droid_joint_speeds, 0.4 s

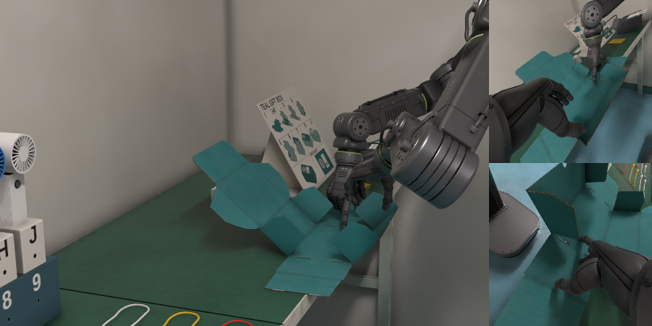R joints 36 43 -67 96 60 -65 -37, 415 -177 817, -5 -36 -93, 12 92 -37, 44, tips 19 18 105, 26 120 81, 4 30 61, -8 28 56, -17 28 52. L joints 19 54 -70 139 2 -55 64, 312 64 928, 2 -27 -96, -89 44 -14, 46, tips 12 -10 104, 17 -69 105, 3 -68 105, -10 -69 102, -23 -71 92. Torso joints 829. Base. Camera -2 1522 1369, 36 -90 -24, -93 -37 -1

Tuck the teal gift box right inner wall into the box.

[0.00, -0.01, 0.00, -0.03, 0.01, 0.00, -0.01, 0.50, 0.000, 0.000, 0.000, -0.029, 0.002, 0.003, 0.000, 0.000, 0.000, 0.000, 0.000, 0.000, 0.000, 0.000, 0.000, -0.46, -0.31, 0.03, -0.16, -0.87, -0.06, 0.58, 0.43, 0.000, 0.000, 0.000, 0.000, 0.000, 0.000, 0.000, 0.000, 0.000, 0.000, 0.000, 0.000, 0.000, 0.000, 0.000, 0.002, 0.000, 0.000, 0.000]
